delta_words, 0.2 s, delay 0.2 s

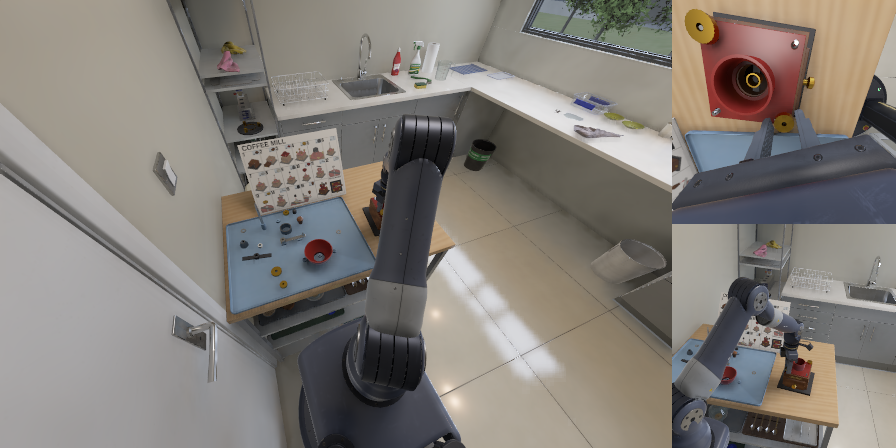R 187 640 603, 0 100 0, 63 0 -78, 33. Base. Camera 748, 0 76 64, 100 0 0

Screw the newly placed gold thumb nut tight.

R right 1 ccw 51 B500500500
